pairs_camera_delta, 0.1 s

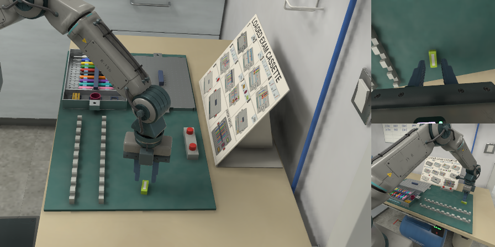R -100 131 1284, -10 78 62, 99 11 3, 30. Base. Camera 949, 10 -79 -61

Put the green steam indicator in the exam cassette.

position x=-1 y=+13 z=+10 rotation rx=-0.2 ry=+0.1 rz=-0.1 grip=-3 | base forward=+0 left=+0 turn_left=+0.0
